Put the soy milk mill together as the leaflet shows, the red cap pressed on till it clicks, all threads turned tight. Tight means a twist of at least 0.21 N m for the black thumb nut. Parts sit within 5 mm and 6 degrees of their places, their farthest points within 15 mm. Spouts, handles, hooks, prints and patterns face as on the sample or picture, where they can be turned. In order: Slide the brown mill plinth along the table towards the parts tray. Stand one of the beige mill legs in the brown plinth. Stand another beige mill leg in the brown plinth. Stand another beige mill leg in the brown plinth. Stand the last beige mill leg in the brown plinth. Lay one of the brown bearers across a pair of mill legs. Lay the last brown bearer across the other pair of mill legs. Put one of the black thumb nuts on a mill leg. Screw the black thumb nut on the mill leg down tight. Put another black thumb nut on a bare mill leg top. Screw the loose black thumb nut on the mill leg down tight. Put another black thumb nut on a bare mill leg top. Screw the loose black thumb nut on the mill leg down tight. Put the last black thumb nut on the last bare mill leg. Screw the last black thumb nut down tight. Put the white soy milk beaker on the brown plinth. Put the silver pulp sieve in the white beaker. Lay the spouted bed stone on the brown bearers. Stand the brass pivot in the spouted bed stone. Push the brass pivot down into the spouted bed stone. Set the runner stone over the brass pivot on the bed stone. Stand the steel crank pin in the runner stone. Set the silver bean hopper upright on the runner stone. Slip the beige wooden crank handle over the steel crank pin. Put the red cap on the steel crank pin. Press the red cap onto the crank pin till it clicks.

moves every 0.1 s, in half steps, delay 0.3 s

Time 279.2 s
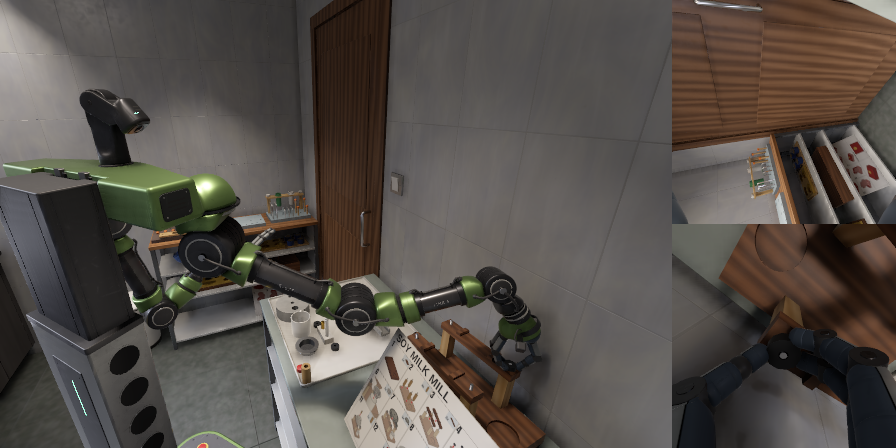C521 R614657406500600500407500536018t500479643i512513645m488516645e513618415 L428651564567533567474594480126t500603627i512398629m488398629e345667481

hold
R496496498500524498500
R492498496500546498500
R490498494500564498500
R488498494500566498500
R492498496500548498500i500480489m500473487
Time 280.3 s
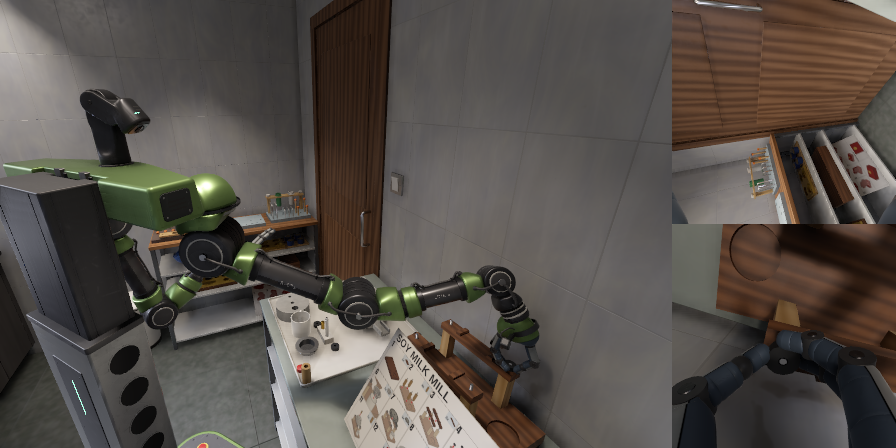C521 R613657405500600500428500569012t500481643i512503642m488517646e514615417 L428651564567533567474594480126t500603627i512398629m488398629e345667481

hold
hold
R498496500500502500500t500521490i500492496m500477490
R498496500500494500500t500507498i500497499m500492498
R498496500500456500500t500499500i500501500m500501500
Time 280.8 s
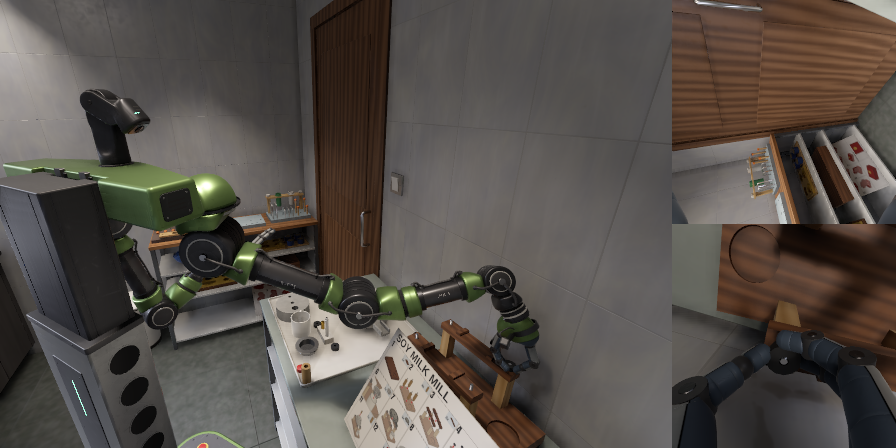C521 R613657405500600500428500570012t500481643i512503642m488517646e514615417 L428651564567533567474594480126t500603627i512398629m488398629e345667481

R496496500500420500500t500498500i500502500m500502500
R496496500500426498500t500498500i500503500m500503500
R498496500500456498500t500498500i500503500m500503500
hold
hold
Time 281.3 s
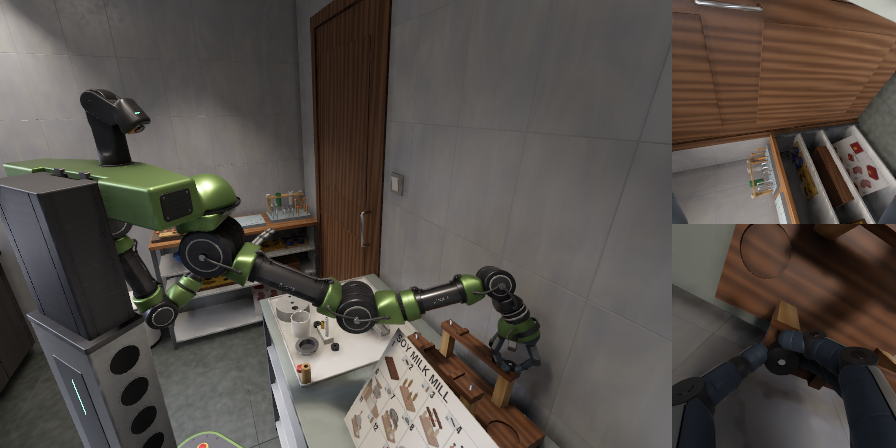C521 R613656405500600500408500540019t500477643i512505643m488520646e512619415 L428651564567533567474594480126t500603627i512398629m488398629e345667481

Rt500500499
Rt500497500i500506501m500503500
Rt500494501i500515502m500504500
Rt500493502i500516503
Rt500496502i500513503
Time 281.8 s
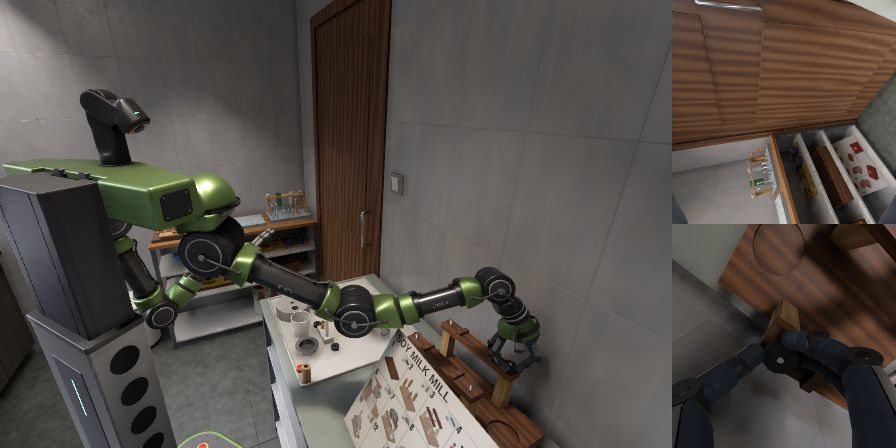C521 R613656405500600500407500537023t500475643i512508643m488522646e512620414 L428651564567533567474594480126t500603627i512398629m488398629e345667481

Rt500501501i500508501m500502500
Rt500504501
Ri500502500
Rt500502500
hold
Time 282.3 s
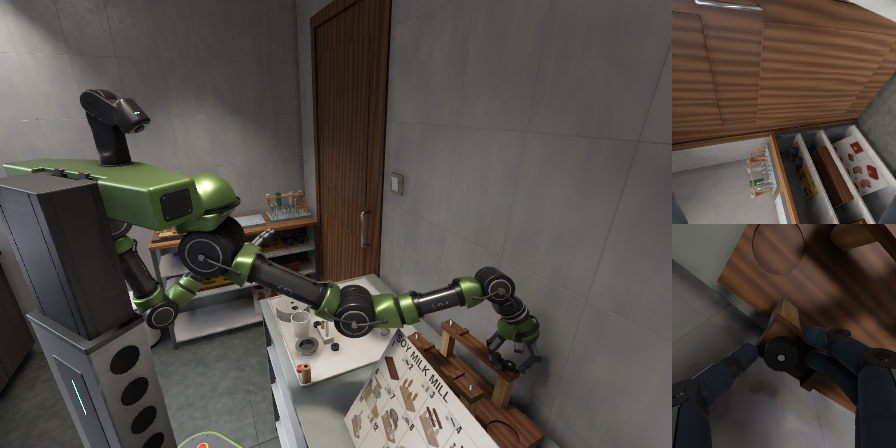C521 R613656405500600500407500537038t500471645i512525646m488526646e512620414 L428651564567533567474594480126t500603627i512398629m488398629e345667481

hold
R496492500i500501500 L498494500
R496480500e500482500 L498480500e502482502
R496460500e500464500 L498462500e502464502
R498444500e502446500 L496444498e502448502
R496436498e502442500 L496438498e504444504
R496436498e502442500 L496438498e504446504
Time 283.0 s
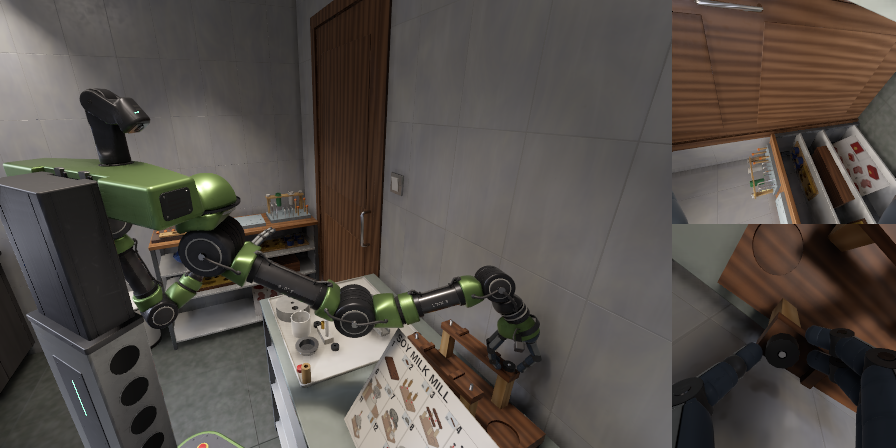C521 R613654405500600500407500537037t500473645i512527646m488527646e512617414 L428649564567533567474594480126t500603627i512398629m488398629e345664481

R496444498e502446500 L498448500e502448502
R498462500e500454500 L498464500e498454496
R498482500
hold
hold
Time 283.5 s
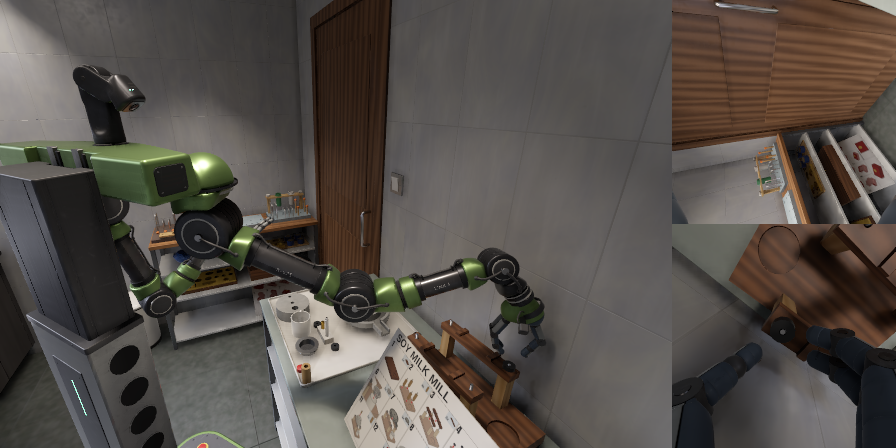C521 R613642405500600500407500537037t500473645i512527646m488527646e512606414 L428637564567533567474594480126t500603627i512398629m488398629e345653481

hold
hold
hold
R488488508500498498500
R477482521500496498500
R456482544500490500500
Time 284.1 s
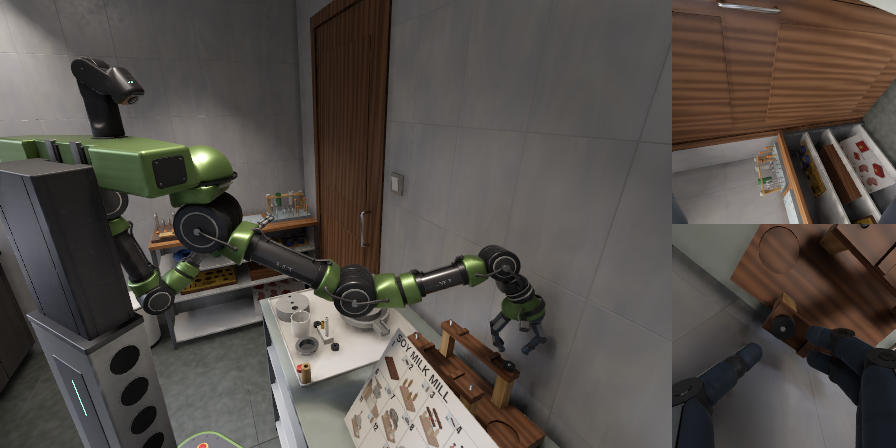C521 R613642405500600500407500537037t500473645i512527646m488527646e512605414 L428636564567533567474594480126t500603627i512398629m488398629e345652481

R436490564500486500500
R417500581500482500500
R405508587500482500500
R397514590500480502500
R393518586500480502500
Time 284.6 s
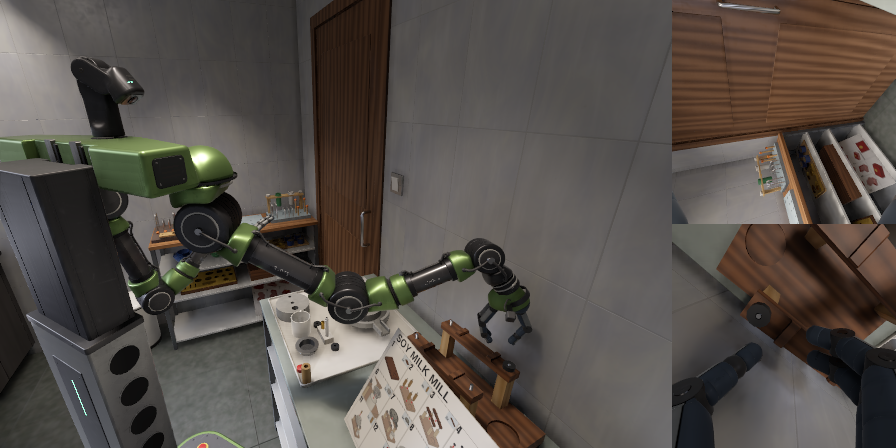C521 R602640417501600500404501529037t500473645i512527646m488527646e506615419 L428636564567533567474594480126t500603627i512398629m488398629e345652481

R389522582500480502500
R387524578500480502500
R385526576500482502500
R382528572500482502500
R380530568500482502500
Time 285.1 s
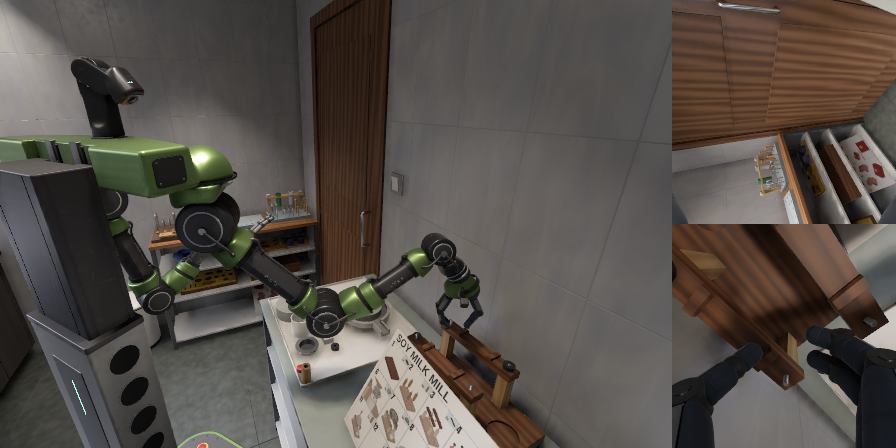C521 R579644435501600499401501514037t500473645i512527646m488527646e489631426 L428636564567533567474594480126t500603627i512398629m488398629e345652481

R378532562502480502500
R378534558502480500500
R378538554500480500500
R378540550500482502500
R376542546500482502500
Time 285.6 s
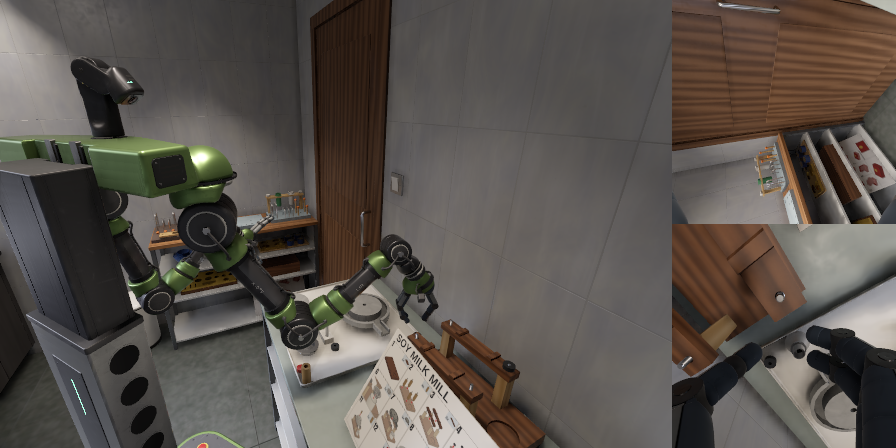C521 R556650448501600500400501502037t500473645i512527646m488527646e470644428 L428636564567533567474594480126t500603627i512398629m488398629e345652481

R375544542500482502500
R375548538500482502500
R377554534500482502500
R379560532502482502500
R383568528502482500500
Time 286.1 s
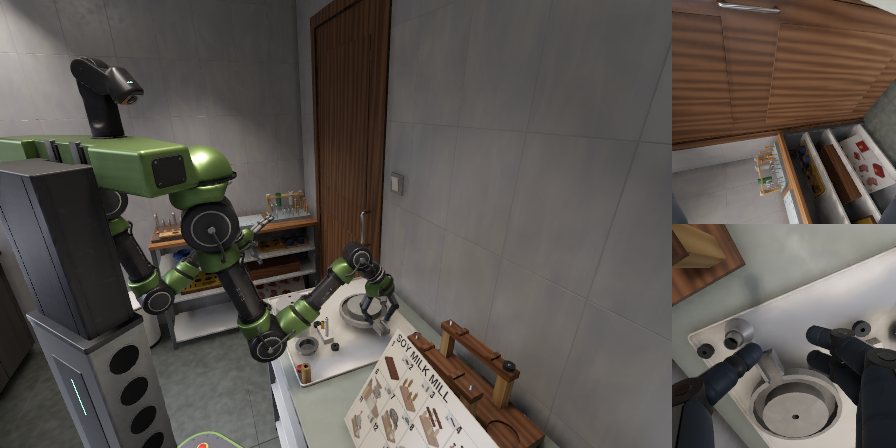C521 R530660458501600499401501488037t500473645i512527646m488527646e447651425 L428636564567533567474594480126t500603627i512398629m488398629e345651481

R391574524502482500500 L498500498
R407580517500484500500
R426580511500488502500
R452570506
R474552503
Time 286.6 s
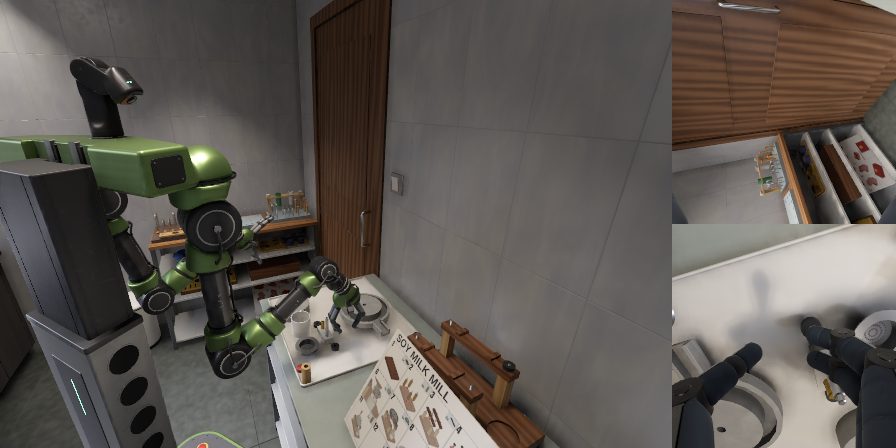C521 R505677465501600500403501474037t500473645i512527646m488527646e425653413 L428636564567533567474594480126t500603627i512398629m488398629e345652481

R490530500502498500500
hold
hold
hold
hold
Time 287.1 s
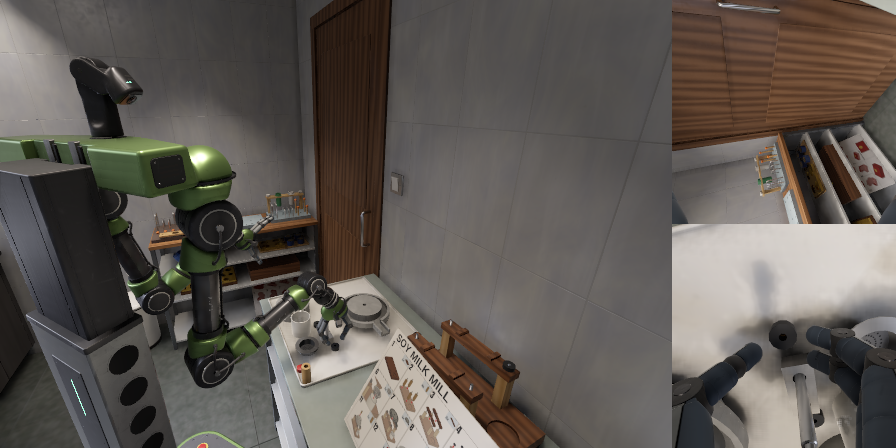C521 R500686465500600500404500472037t500473645i512527646m488527646e418652408 L428637564567533567474594480126t500603627i512398629m488398629e345651481

hold
hold
R502500500
hold
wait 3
R498508498
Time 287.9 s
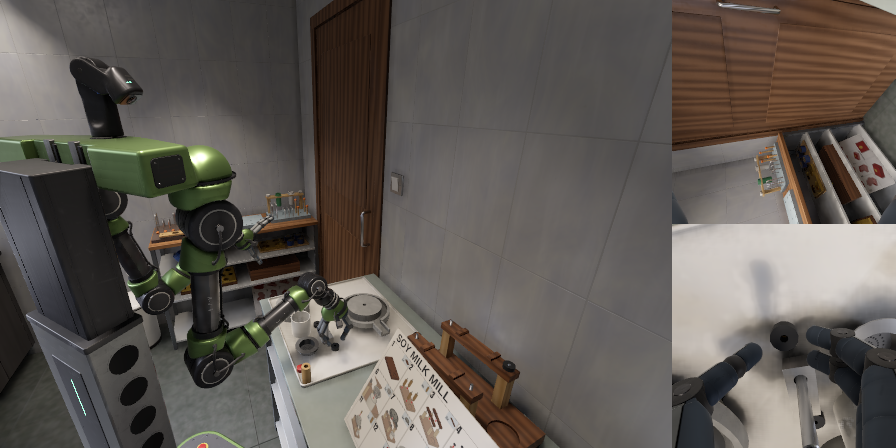C521 R500686466500600500404500472037t500473645i512527646m488527646e419652408 L428637564567533567474594480126t500603627i512398629m488398629e345652481

R498518500500502500500
R498530500
R498534500
R498532498
R498526498
R498516498
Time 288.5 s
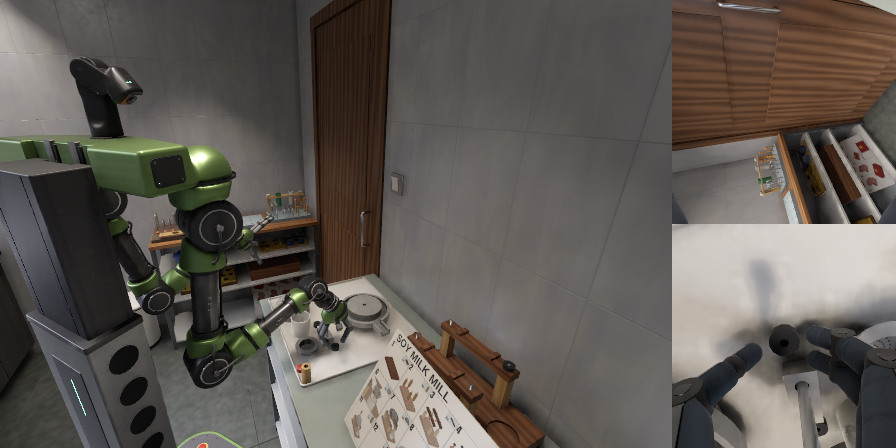C521 R500690466500600500404500472037t500473645i512527646m488527646e418652407 L428637564567533567474594480126t500603627i512398629m488398629e345652481

hold
hold
Rt500504500i500496500m500497500
Rt500505500i500490500m500490500
Ri500495500
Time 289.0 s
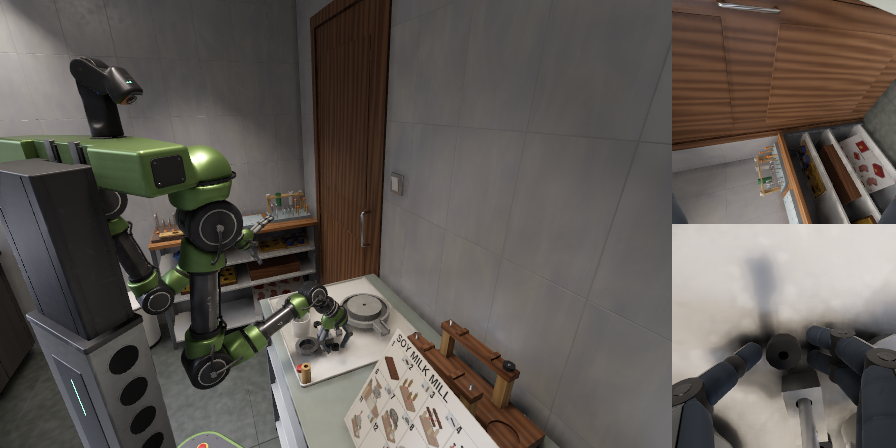C521 R500694466500600500404500472037t500473645i512527646m488527646e417652407 L428637564567533567474594480126t500603627i512398629m488398629e345652481

Rt500505500i500495500m500496500
Rt500505500i500497500m500497500
Rt500506498i500496499m500496499
Rt500518492i500486495m500484494
Rt500529484i500477489m500474488
Rt500529484i500477489m500472487
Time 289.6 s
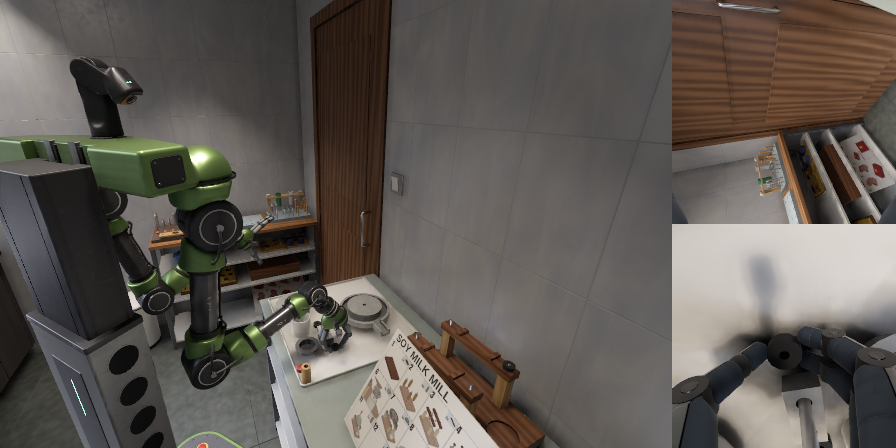C521 R500694466500600500404500472023t500479646i512519646m488520647e417652407 L428637564567533567474594480126t500603627i512398629m488398629e345652481

Rt500526487i500479491m500472488
Rt500520492i500483494m500476491
Rm500476490
Rt500520491i500483493
hold
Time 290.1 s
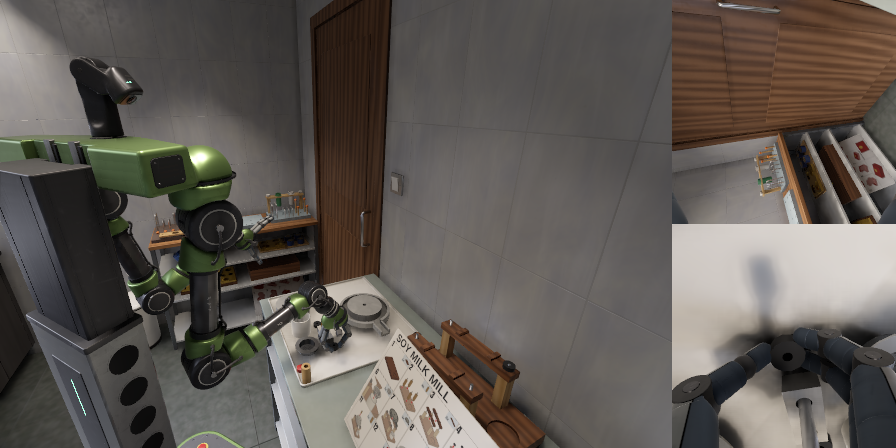C521 R500694466500600500404500472018t500483643i512516645m488519646e417652407 L428637564567533567474594480126t500603627i512398629m488398629e345652481

R500496500t500519492i500485494m500478491
R500484500
R500466500t500518492i500486494m500479491
R504440498i500486495
R510418496498502500500t500518493m500479492
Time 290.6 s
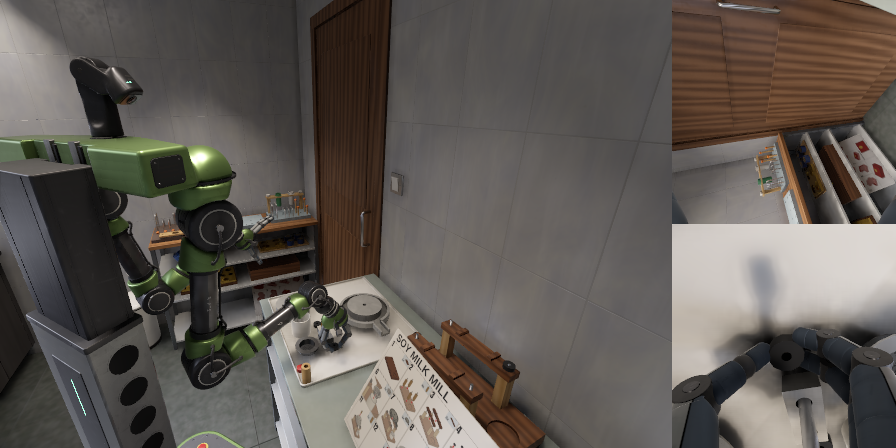C521 R500692466500600500404500472018t500482644i512516645m488519646e417652407 L428637564567533567474594480126t500603627i512398629m488398629e345652481

R528400493498506500500
R548390490498510500500
R570392488500514500500t500520492i500485494m500478491
R586398485500516500500t500518493i500487495m500480492
R599410482500520502500
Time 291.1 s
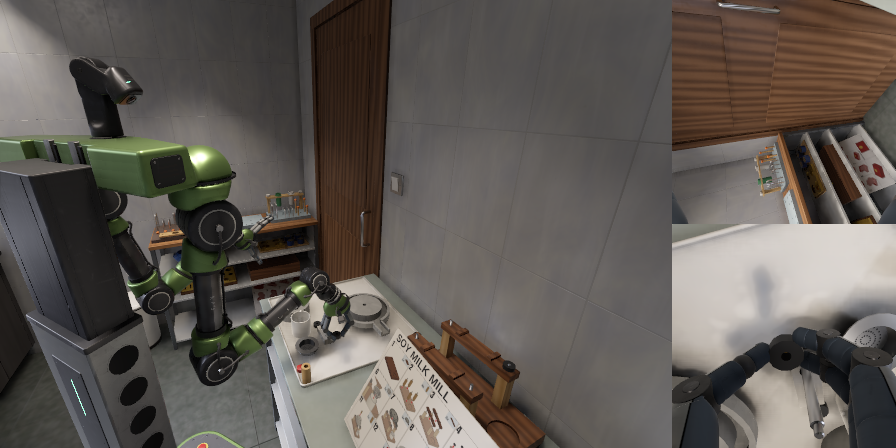C521 R505676465500600500403500475018t500482644i512515646m488519646e424653412 L428637564567533567474594480126t500603627i512398629m488398629e345652481

R607420480498522502500
R615430478498524500500t500517493i500488495
R619438478498524500500
R621444478498524500500
R623450478498524500500
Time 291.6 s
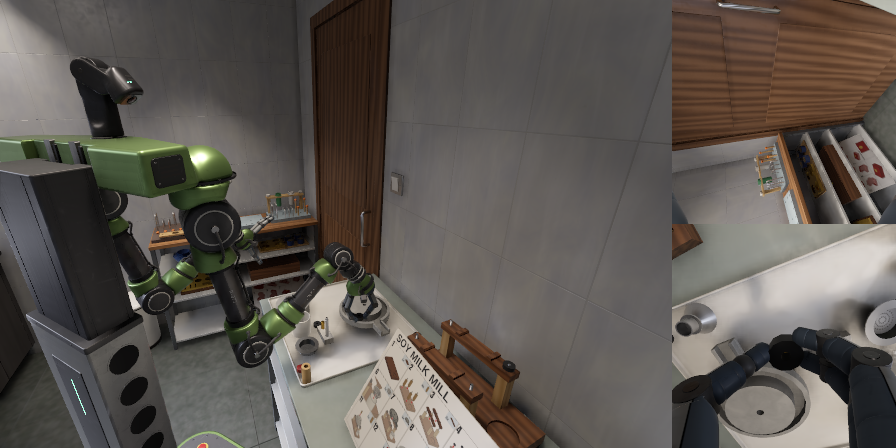C521 R526657462499600499401499489018t500481644i512515646m488519646e447651426 L428637564567533567474594480126t500603627i512398629m488398629e345652481

R625456478498524500500t500518493i500487495m500479492
R625460478500524498500t500521491i500485494m500477490
R627466478500526498500t500524489i500483493m500475489
R627470476500526498500t500525488i500482492m500474488
R629474475498526498500
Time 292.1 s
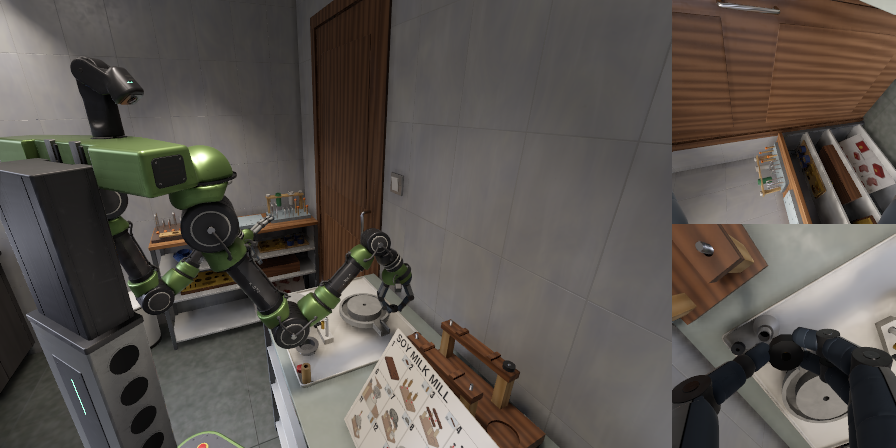C521 R553647457498600499400498507018t500481644i512515646m488518646e472642433 L428637564567533567474594480126t500603627i512398629m488398629e345652481

R627480478498524498500t500524489
R619488480498524498500
R605494482500520498500
R578502485500516498500
R552508490500510498500
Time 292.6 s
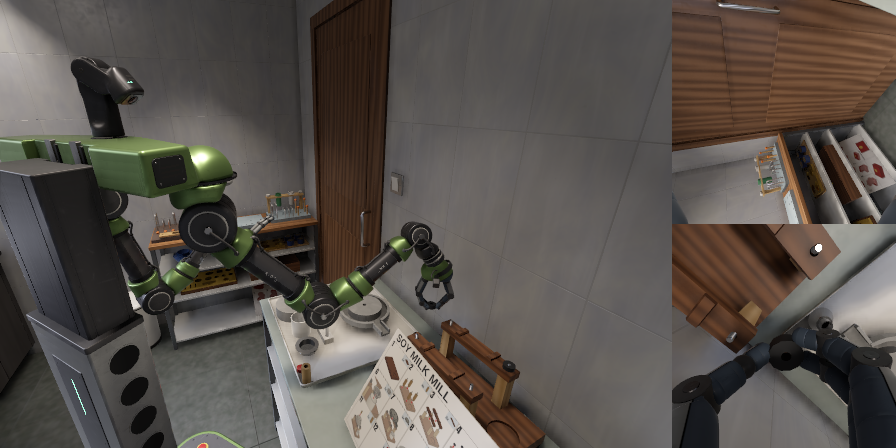C521 R583643452497600498404498528018t500482644i512515645m488518646e492627436 L428637564567533567474594480126t500603627i512398629m488398629e345652481

R524508495500506498500
Rt500522490i500484493m500475489
Rt500516494i500489496m500480492
hold
hold
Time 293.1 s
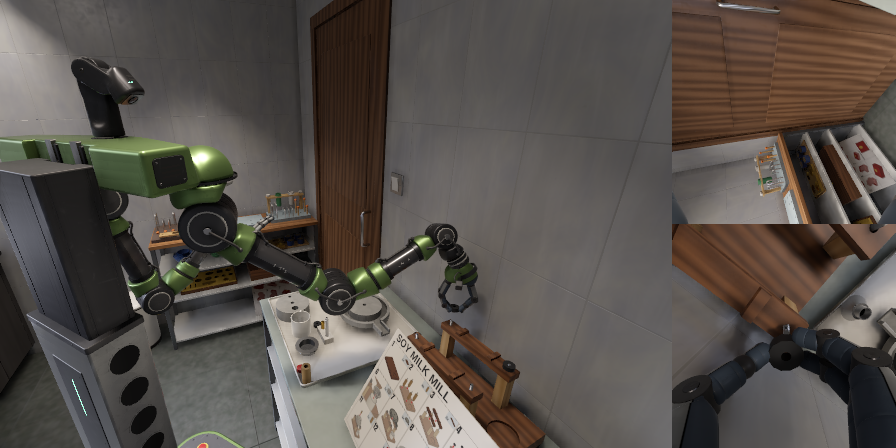C521 R593644450497600498406498534018t500482644i512515645m488518646e500619436 L428637564567533567474594480126t500603627i512398629m488398629e345652481

hold
hold
R496498500
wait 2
R494510498504500500500
R492522498506500500500
R492536498506500500500
R494538498504500500500
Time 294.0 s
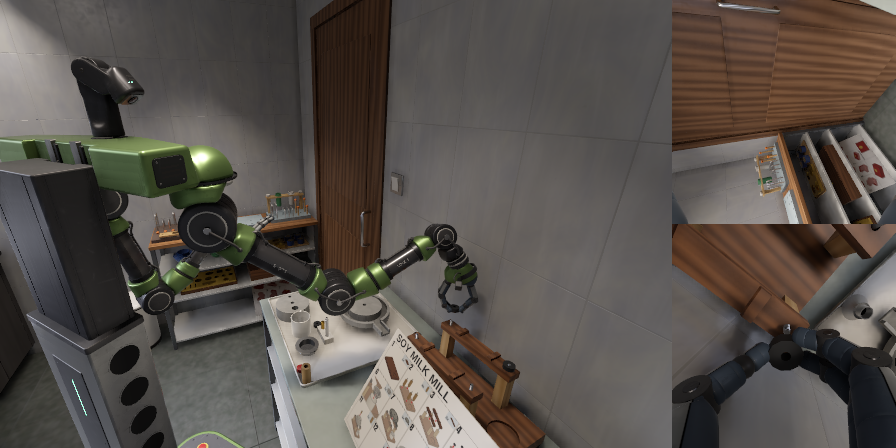C521 R593644450498600498406498534018t500481644i512515646m488518646e499620436 L428637564567533567474594480126t500603627i512398629m488398629e345652481

R496534498
R496524498
R498516498
R496516498
R496516498t500515494m500480491
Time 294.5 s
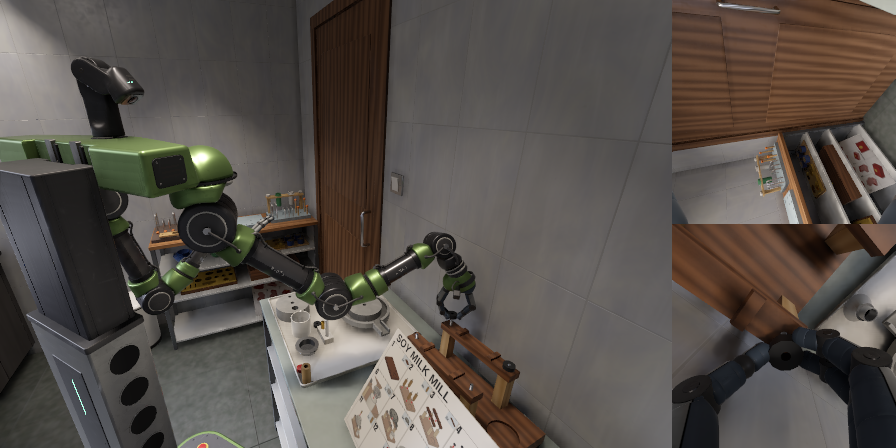C521 R592652450497600501406497534018t500481644i512515646m488518646e497622434 L428637564567533567474594480126t500603627i512398629m488398629e345652481

R496518498
hold
Rt500517494
Rt500518493i500488495m500479491
Rt500519492
